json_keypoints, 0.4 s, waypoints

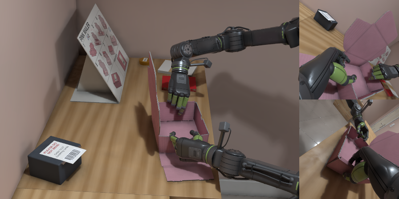R 523 -109 38, 15 12 -98, 0 99 12, 13, tips 14 23 125, 17 54 122, 6 49 65, -10 43 56, -22 42 51. L 537 89 73, 5 -98 -17, -100 -6 3, 28, tips 15 -16 124, 15 -76 125, 6 -43 74, -10 -41 66, -22 -39 59. Base. Camera 748 1317 872, -7 -87 -48, -100 7 3
{"right": {"points": [505.2, -123.2, 156.1, 523.3, -125.0, 36.4, 523.4, -92.3, 40.4], "thumb": [14.4, 23.2, 124.6], "index": [17.2, 53.5, 122.0], "middle": [5.8, 49.0, 65.2], "ring": [-9.9, 43.1, 56.2], "little": [-21.8, 41.8, 51.2]}, "left": {"points": [531.1, 206.9, 93.8, 513.2, 87.5, 73.5, 561.4, 90.2, 72.1], "thumb": [15.0, -16.5, 124.2], "index": [15.1, -76.2, 125.0], "middle": [6.4, -43.4, 74.3], "ring": [-9.8, -40.6, 65.8], "little": [-21.6, -39.3, 59.5]}, "base": [0.0, 0.0, 0.000]}

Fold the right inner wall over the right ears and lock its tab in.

{"right": {"points": [505.8, -119.5, 166.5, 522.9, -128.9, 46.4, 523.0, -88.1, 50.2], "thumb": [15.4, 23.0, 124.7], "index": [14.6, 73.6, 125.6], "middle": [5.9, 44.7, 72.9], "ring": [-9.9, 39.8, 62.0], "little": [-21.2, 39.7, 57.4]}, "left": {"points": [532.5, 206.4, 92.2, 514.6, 87.1, 72.0, 562.7, 89.8, 70.4], "thumb": [14.9, -16.3, 124.2], "index": [14.2, -75.6, 125.5], "middle": [6.4, -43.4, 74.7], "ring": [-9.8, -40.6, 65.0], "little": [-21.4, -39.4, 59.6]}, "base": [0.1, 0.0, 0.000]}
